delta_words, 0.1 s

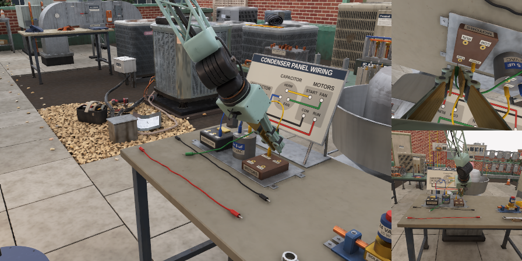R 247 433 990, 57 76 31, -60 13 79, 10. Base. Camera 535, 0 36 93, 100 1 0

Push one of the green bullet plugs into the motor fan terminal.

R right 3 down 7 away 1 tipaway 7 cw 2 close 10 B500500500
